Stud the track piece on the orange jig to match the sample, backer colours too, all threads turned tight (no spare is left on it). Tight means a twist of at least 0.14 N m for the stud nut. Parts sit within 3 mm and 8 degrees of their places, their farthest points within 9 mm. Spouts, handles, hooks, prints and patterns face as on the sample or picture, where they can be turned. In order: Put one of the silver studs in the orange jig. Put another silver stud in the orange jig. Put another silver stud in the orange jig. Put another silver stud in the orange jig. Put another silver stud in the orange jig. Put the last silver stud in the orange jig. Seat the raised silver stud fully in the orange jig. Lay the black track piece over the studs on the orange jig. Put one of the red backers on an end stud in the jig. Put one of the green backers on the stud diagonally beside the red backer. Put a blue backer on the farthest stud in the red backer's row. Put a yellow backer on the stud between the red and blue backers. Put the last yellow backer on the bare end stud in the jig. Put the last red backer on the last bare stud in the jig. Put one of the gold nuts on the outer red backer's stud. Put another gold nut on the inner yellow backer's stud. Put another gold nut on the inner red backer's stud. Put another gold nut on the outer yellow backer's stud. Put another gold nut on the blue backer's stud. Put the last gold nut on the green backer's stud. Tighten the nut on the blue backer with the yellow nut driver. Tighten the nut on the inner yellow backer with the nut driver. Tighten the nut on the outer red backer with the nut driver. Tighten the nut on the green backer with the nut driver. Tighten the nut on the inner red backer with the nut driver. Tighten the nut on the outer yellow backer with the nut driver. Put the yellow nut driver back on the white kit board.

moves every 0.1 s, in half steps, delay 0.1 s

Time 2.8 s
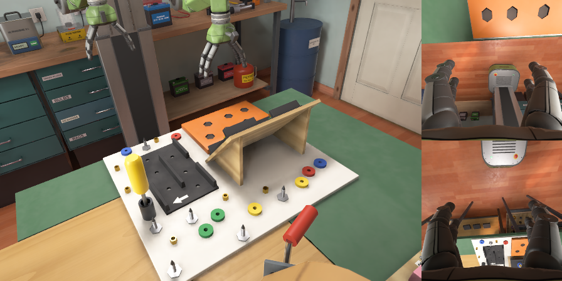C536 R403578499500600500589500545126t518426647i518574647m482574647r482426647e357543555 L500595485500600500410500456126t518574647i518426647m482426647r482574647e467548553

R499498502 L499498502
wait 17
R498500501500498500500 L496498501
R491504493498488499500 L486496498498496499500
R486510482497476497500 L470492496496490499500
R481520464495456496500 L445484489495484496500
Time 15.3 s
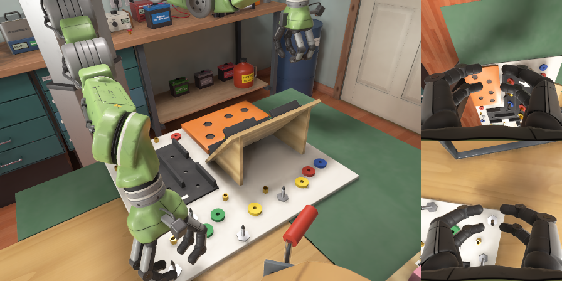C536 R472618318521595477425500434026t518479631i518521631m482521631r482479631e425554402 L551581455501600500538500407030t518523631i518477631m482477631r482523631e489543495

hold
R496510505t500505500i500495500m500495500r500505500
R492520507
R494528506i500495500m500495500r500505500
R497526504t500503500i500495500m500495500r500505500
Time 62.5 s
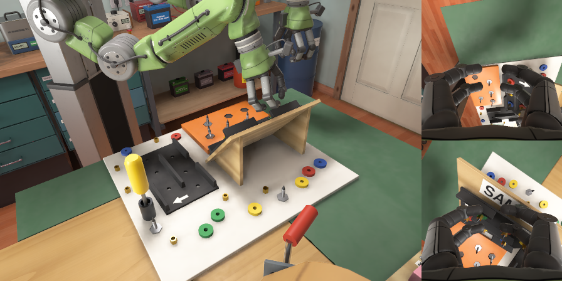C536 R529588402536592484459500409027t518479631i518521630m482521630r482479630e436560427 L551581456501600500538500407030t518523631i518477631m482477631r482523631e489543495

R522488396500496504500
R519514398500494504500
R511544409502494503500
R504568422502494503500
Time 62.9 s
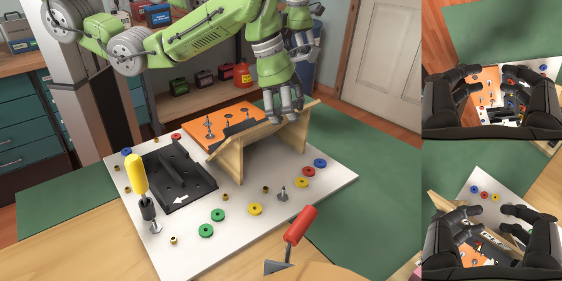C536 R534586380532594487462500408027t518479631i518521630m482521630r482479630e447554417 L551581456501600500538500407030t518523631i518477631m482477631r482523631e489543495

R497586437499494503500
R492594452499494503500
R490594469
R490584483500496500500
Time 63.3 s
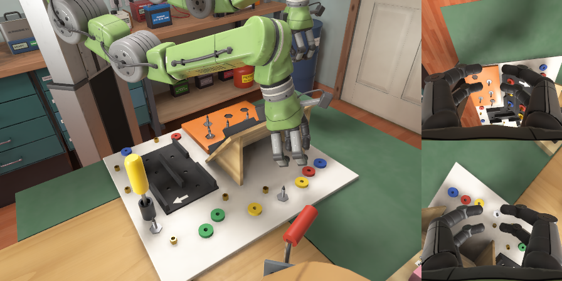C536 R534603366529595490466500406027t518479631i518521630m482521630r482479630e449555410 L551581455501600500537500407030t518523631i518477631m482477631r482523631e489543495

R493562495
R497540502
R499518503
R497508504
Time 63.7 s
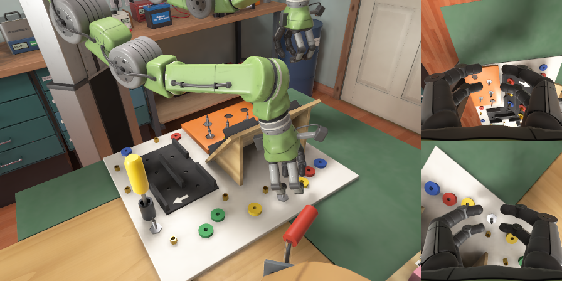C536 R533617363529595490468500405027t518479631i518521630m482521630r482479630e448558409 L551581455501600500538500407030t518523631i518477631m482477631r482523631e489543495

hold
hold
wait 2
R499496503
R500496504
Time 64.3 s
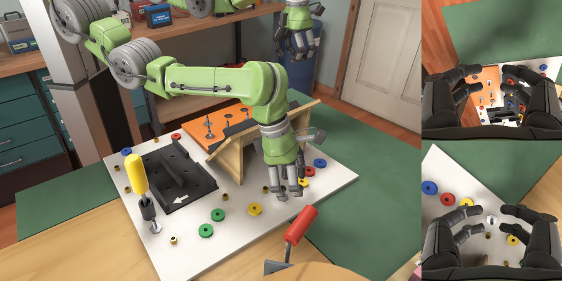C536 R533618363529595490468500405027t518479631i518521630m482521630r482479630e448558409 L551581455501600500538500407030t518523631i518477631m482477631r482523631e489543495

hold
hold
hold
R497508504t500506500i500495500m500495500r500505500
R497520504
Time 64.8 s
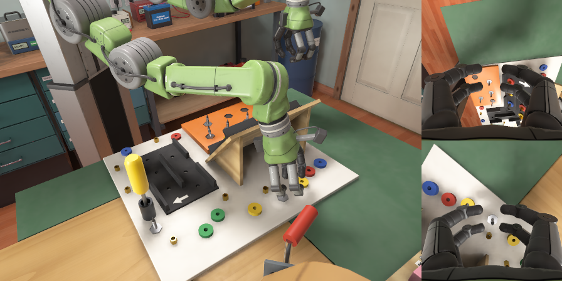C536 R533618363529595490468500405027t518479631i518521630m482521630r482479630e448558409 L551581455501600500538500407030t518523631i518477631m482477631r482523631e489543495

R497528504
R498528501t500503500i500495500m500495500r500505500
R497522502i500495500m500495500r500505500
R498512501t500502500
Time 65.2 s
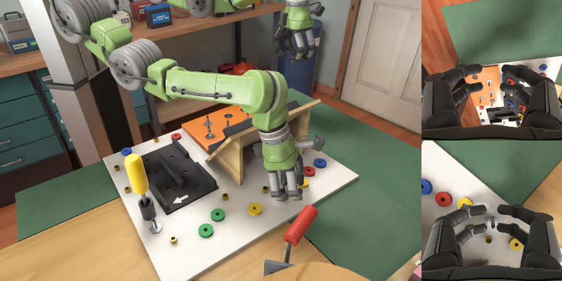C536 R533623364529595490468500405015t518485631i518516630m482516630r482484630e448559409 L551581455501600500538500407030t518523631i518477631m482477631r482523631e489543495

Rt500503500i500495500m500495500r500505500
R497500504t500504500i500495500m500495500r500505500
Rt500504500i500495500m500495500r500505500
Rt500504500i500495500m500501500r500499500
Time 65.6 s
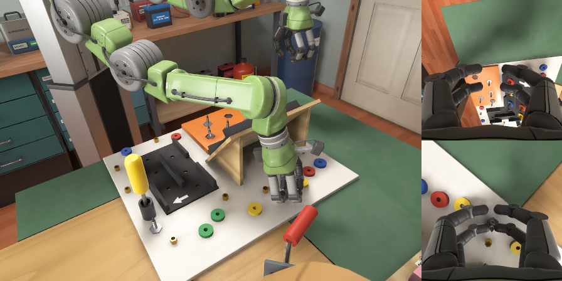C536 R533625364529595490468500405006t518488631i518510630m482511631r482489631e448560409 L551581455501600500538500407030t518523631i518477631m482477631r482523631e489543495

Rt500504500i500495501m500501500r500499500
Rt500504499i500496500
Rt500500499i500499499m500498499r500501499
Rt500501498i500497497m500496498r500504498
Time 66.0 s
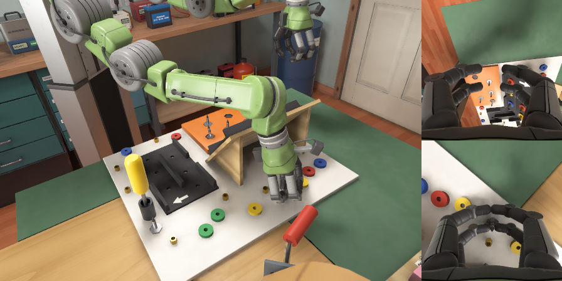C536 R533625364529595490468500405000t518492631i518506631m482512631r482489631e448560410 L551581455501600500538500407030t518523631i518477631m482477631r482523631e489543495

R498488501
R498474501m500496498
R499454503
R498436505
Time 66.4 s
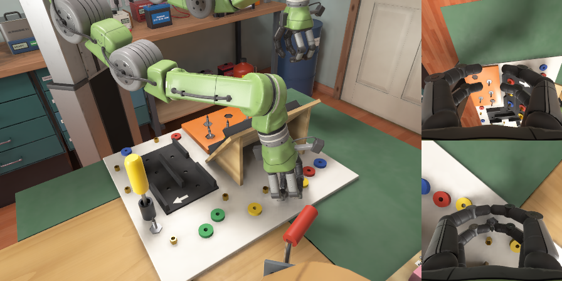C536 R533623364529595490468500405000t518492630i518505630m482510631r482490630e448559410 L551581455501600500538500407030t518523631i518477631m482477631r482523631e489543495

R501416511500496500500
R503402521500494500500
R505394534500492500500
R505394545501490502500
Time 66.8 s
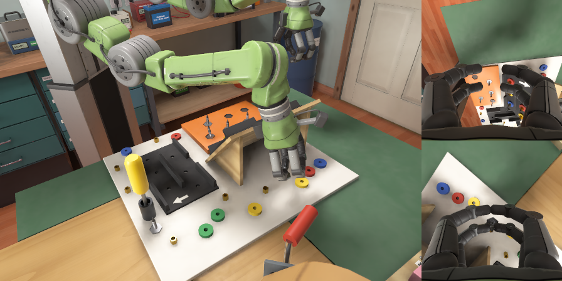C536 R533607366530595491470500405000t518492630i518505630m482510631r482490630e448557410 L551581455501600500538500407030t518523631i518477631m482477631r482523631e489543495

R503402558501488502500
R496412571501486502500
R490430585500484500500
R484450598500484500500
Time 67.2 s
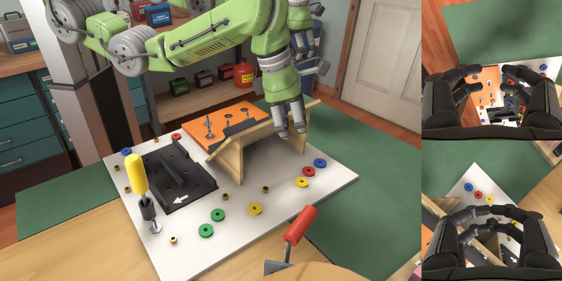C536 R534587377531595493478500403000t518492630i518505630m482510631r482490630e449552414 L551581455501600500538500407030t518523631i518477631m482477631r482523631e489543495

R480480607501484502500
R479506610501484502500
R477528607501484502500
R477542602501484502500
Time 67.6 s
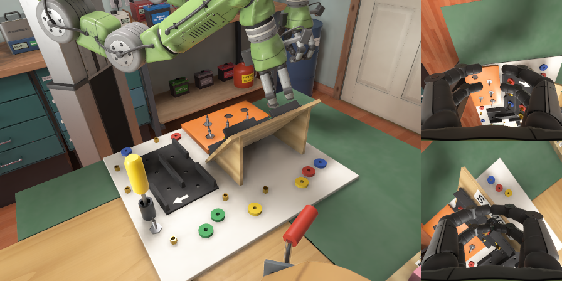C536 R530581398531595496489500401000t518492630i518505630m482510631r482490630e443553422 L551581456501600500538500407030t518523631i518477631m482477631r482523631e489543495

R478548600501486502500
R477552598500486500500
R476554596500486500500
R474552597502486499500
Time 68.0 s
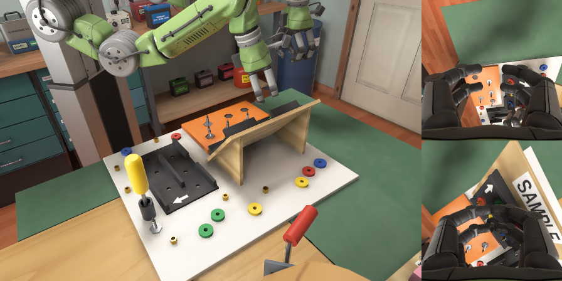C536 R526591419531595499499499400000t518492630i518505630m482510631r482490630e435559429 L551581456501600500538500407030t518523631i518477631m482477631r482523631e489543495

R477550598502486499500
R479550599502486499500
R485550600501486502500
R489550600501486502500
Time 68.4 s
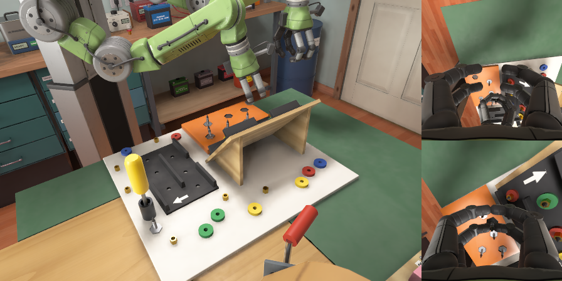C536 R522602440531595502509499400000t518492630i518505630m482510631r482490630e428564434 L551581456501600500538500407030t518523631i518477631m482477631r482523631e489543495

R497550593502488499500
R501548580502490499500
R500544557502492499500
R499534531
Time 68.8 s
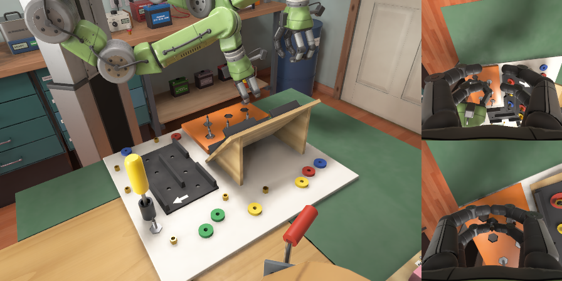C536 R521613459530595505518499402000t518492630i518505630m482510631r482490630e428566437 L551581456501600500538500407030t518523631i518477631m482477631r482523631e489543495

R499524510502498499500
R498510501
R498502501
hold
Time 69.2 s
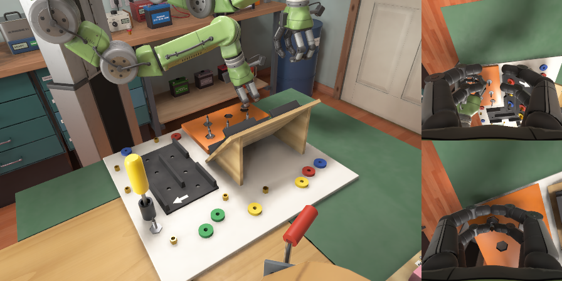C536 R521619463530595506520500402000t518492630i518505630m482510631r482490630e428567438 L551581456501600500538500407030t518523631i518477631m482477631r482523631e489543495

hold
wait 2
R499498498
R498500497
hold
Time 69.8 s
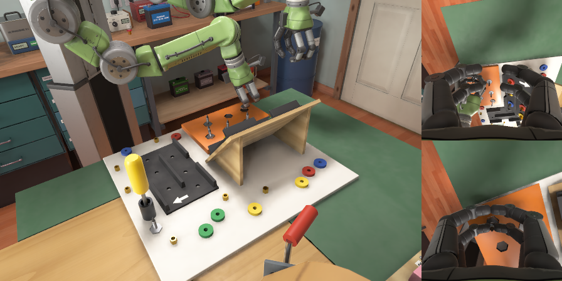C536 R521619463530595506520500402000t518492630i518505630m482510631r482490630e428567438 L551581456501600500538500407030t518523631i518477631m482477631r482523631e489543495

hold
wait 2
R497500499
R497504499
R498508501
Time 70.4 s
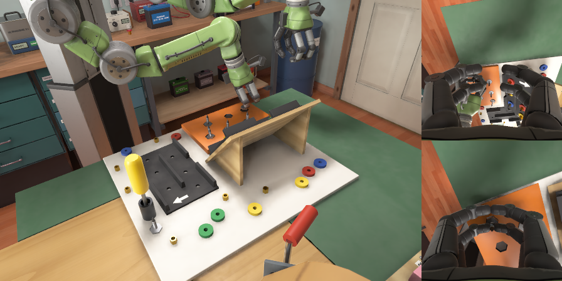C536 R521619463530595506520500402000t518492630i518505630m482510631r482490630e428567438 L551581456501600500538500407030t518523631i518477631m482477631r482523631e489543495

R498510501
R498510501
R497508499
R498504501
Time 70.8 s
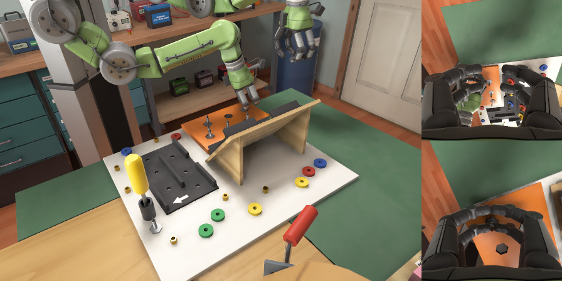C536 R521621463530595506520500402000t518492630i518505630m482510631r482490630e428568438 L551581456501600500538500407030t518523631i518477631m482477631r482523631e489543495

hold
R498500501
hold
hold
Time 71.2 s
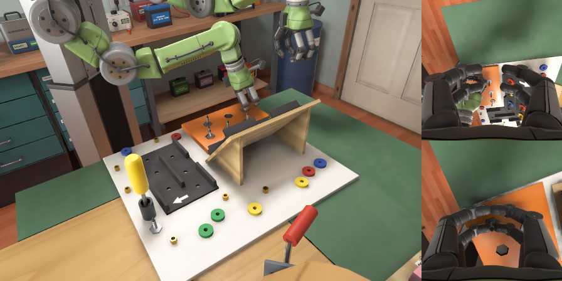C536 R521622463530595506520500402000t518492630i518505630m482510630r482490630e428568438 L551581456501600500538500407030t518523631i518477631m482477631r482523631e489543495

hold
R498498501t500500499i500499499m500498499r500502499
R498496501t500495501i500506501m500503500r500497500
Rt500489501i500513501m500509500r500491500
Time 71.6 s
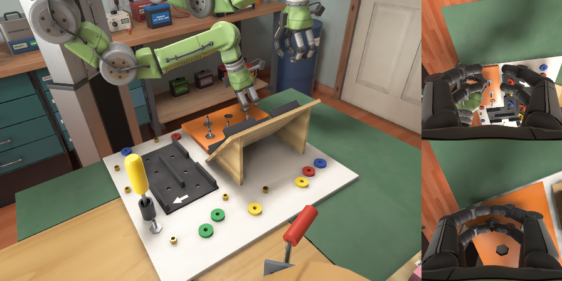C536 R521622463530595506520500402000t518492630i518505630m482510630r482490630e428568438 L551581456501600500538500407030t518523631i518477631m482477631r482523631e489543495

Rt500488501i500515501m500510500r500489500
R497498499
R497494499
R498482501m500502500
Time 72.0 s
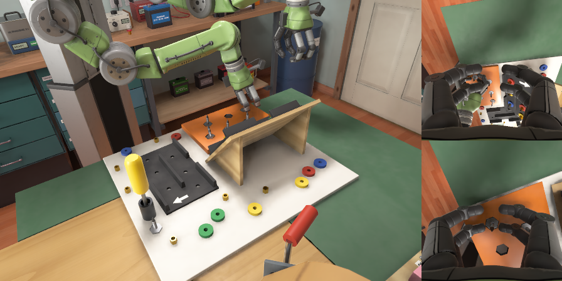C536 R521622463530595506520500402024t518480631i518520631m482520631r482480630e428568438 L551581456501600500538500407030t518523631i518477631m482477631r482523631e489543495

R498466501
R496452497
R491448489498502501500
R476456465498508505500
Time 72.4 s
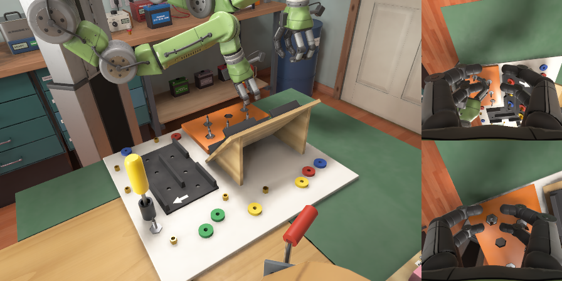C536 R520614463530595506520500402026t518479631i518521631m482521631r482479630e428567438 L551581456501600500538500407030t518523631i518477631m482477631r482523631e489543495

R460470440498514508500
R447482422500518512500
R441488411499522514500
R439492408498522517500
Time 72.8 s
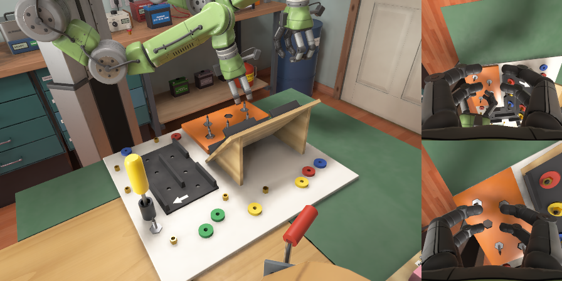C536 R512608449525597503510501400026t518479631i518521631m482521631r482479630e423565435 L551581456501600500538500407030t518523631i518477631m482477631r482523631e489543495

R439492411498522517500
R439492408499522519500
R441492407498522522500
R445492405500522521500
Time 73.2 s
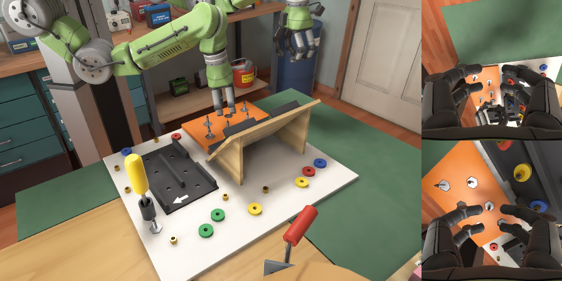C536 R499607430513599500494501400026t518479631i518521631m482521631r482479630e416563432 L551581456501600500538500407030t518523631i518477631m482477631r482523631e489543495

R446492404500522521500
R449494400502522520500
R453494400501520518500
R457498398502520515500
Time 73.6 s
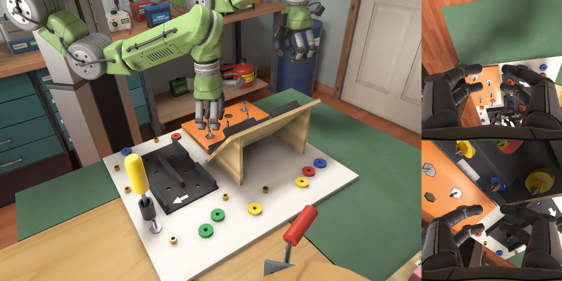C536 R488605409500600501478501402026t518479631i518521631m482521631r482479630e416559431 L551581456501600500538500407030t518523631i518477631m482477631r482523631e489543495

R460500396502520512500
R461504393500518509500
R462506395499518507500
R462512395499518503500
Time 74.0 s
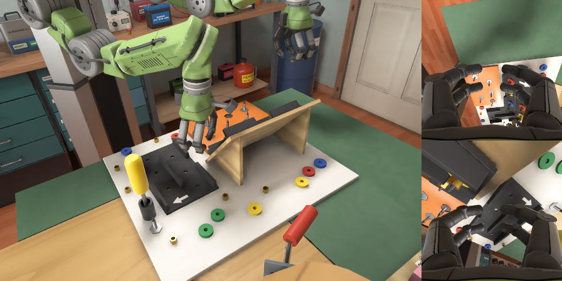C536 R480605388493600504465501406026t518479631i518521631m482521631r482479630e419556427 L551581456501600500538500407030t518523631i518477631m482477631r482523631e489543495

R462514395498518501500
R459518397498520501500
R455518399497520499500
R451522404498522501500
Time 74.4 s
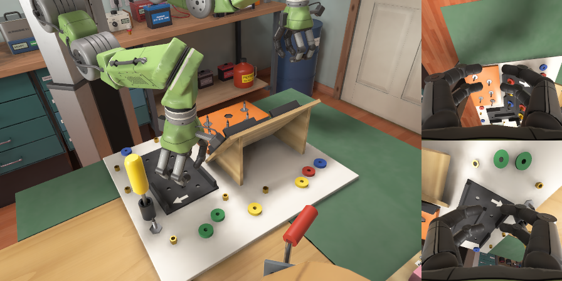C536 R472609366492600506452501412026t518479631i518521631m482521631r482479630e423556419 L551581455501600500538500407030t518523631i518477631m482477631r482523631e489543495

R447524408497522502500
R447528422498520501500
R454532439499516503500
R471532464
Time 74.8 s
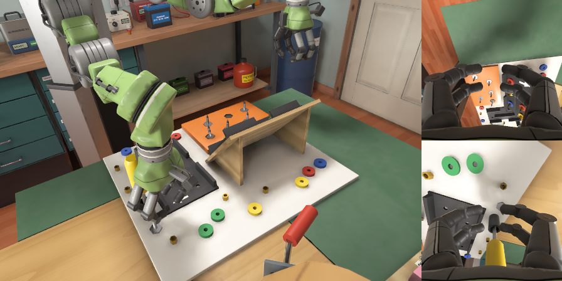C536 R462614348493599507439501420026t518479631i518521631m482521631r482479630e425557410 L551581455501600500538500407030t518523631i518477631m482477631r482523631e489543495

R488528486498504501500
R497516499
R498504501
Re499476503
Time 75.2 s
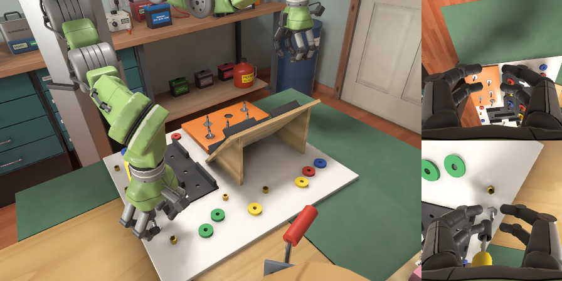C536 R459619345492599507437500422026t518479631i518521631m482521631r482479630e425558407 L551581455501600500538500407030t518523631i518477631m482477631r482523631e489543495

R497500504e500478500 Le502502499
hold
hold
R498510501t500504500i500497500m500497500r500503500
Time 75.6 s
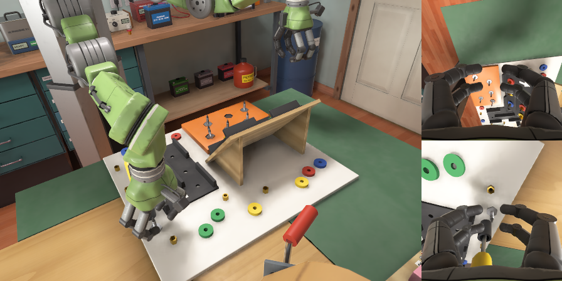C536 R459620345492599507437500422026t518479631i518521631m482521631r482479630e425555407 L551581455501600500537500407030t518523631i518477631m482477631r482523631e489543495

R497520502t500506500i500495500m500495500r500505500
R497528502i500495500m500495500
R497526504t500504500i500495500m500495500r500505500
R499520503i500495500m500495500r500505500
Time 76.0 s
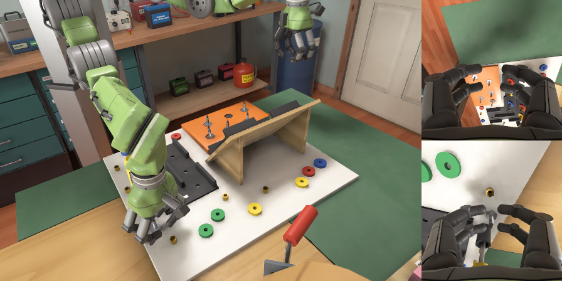C536 R459624345492599507437500422016t518484631i518517631m482517631r482483630e425557407 L551581455501600500537500407030t518523631i518477631m482477631r482523631e489543495

R499512503t500502500i500495500m500495500r500505500
Rt500503500i500495500m500495500r500505500
Rt500504500i500495500m500495500r500505500
R499498503t500504500i500495500m500495500r500505500
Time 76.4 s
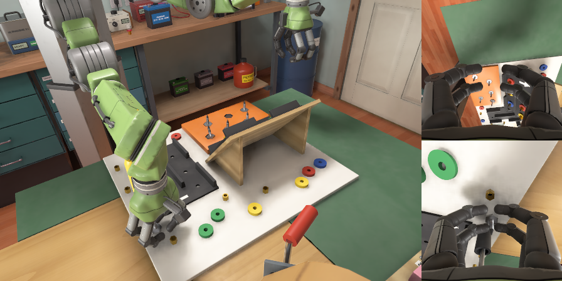C536 R459627345492599507437500422008t518487631i518511631m482511631r482488631e425558407 L551581455501600500538500407030t518523631i518477631m482477631r482523631e489543495

Rt500504500i500495500m500499500r500500499
Rt500504500i500495500r500499500
Rt500504499m500500499
Rt500500499i500499499m500498499r500501499
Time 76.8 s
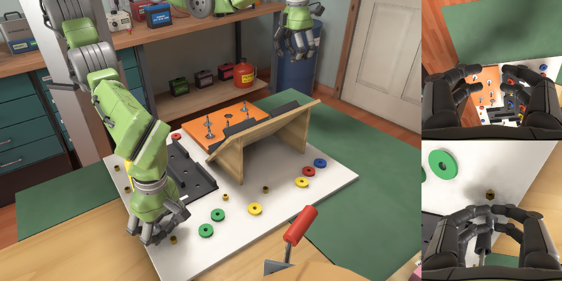C536 R459627345492599507437500422000t518492631i518506631m482510631r482489631e425558407 L551581455501600500538500407030t518523631i518477631m482477631r482523631e489543495

Rt500501498i500497497m500496498r500504498
hold
Ri500497498m500496498r500504498
hold
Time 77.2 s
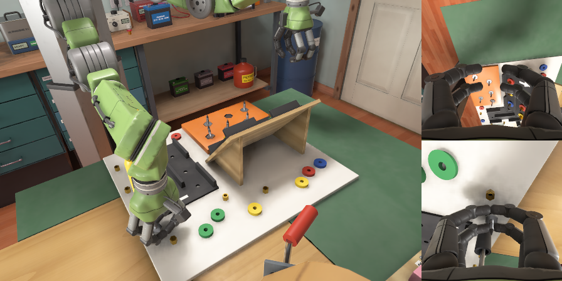C536 R459627345492599507437500422000t518492630i518505630m482509631r482489630e425558407 L551581455501600500538500407030t518523631i518477631m482477631r482523631e489543495

hold
R499482503
R500466504
R509454511
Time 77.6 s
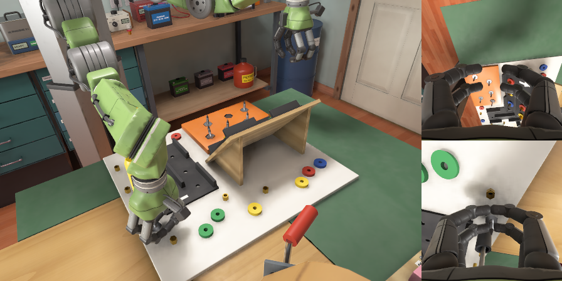C536 R459625345492599507437500422000t518492630i518505630m482509630r482489630e425558407 L551581455501600500538500407030t518523631i518477631m482477631r482523631e489543495

R521452521
R540458544500502500500
R557468569
R554476589500504500500
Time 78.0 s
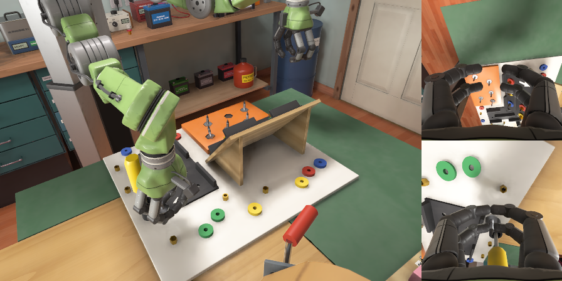C536 R465616351492599506436500423000t518492630i518505630m482509630r482489630e425555410 L551581455501600500538500407030t518523631i518477631m482477631r482523631e489543495

R540480601
R524482608500504500500
R515482613502504499500
R512484612503506501500
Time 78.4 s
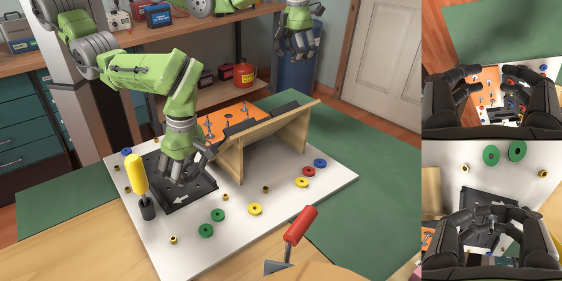C536 R473612372492600506435499424000t518492630i518505630m482509630r482489630e423556420 L551581455501600500538500407030t518523631i518477631m482477631r482523631e489543495

R517488612503506501500
R525492610502506499500
R531496609502506499500
R537498608
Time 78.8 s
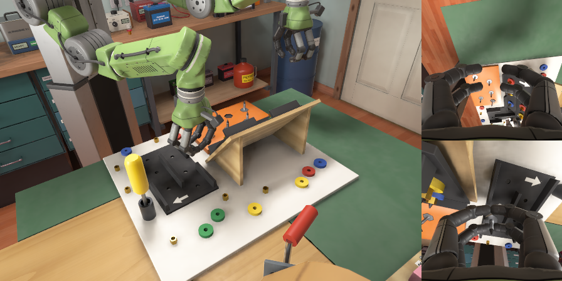C536 R478610395493600506432499427000t518492630i518505630m482509630r482489630e416556429 L551581456501600500537500407030t518523631i518477631m482477631r482523631e489543495

R542500605503504501500
R546502603502506499500
R548506602502506499500
R549510603502506499500
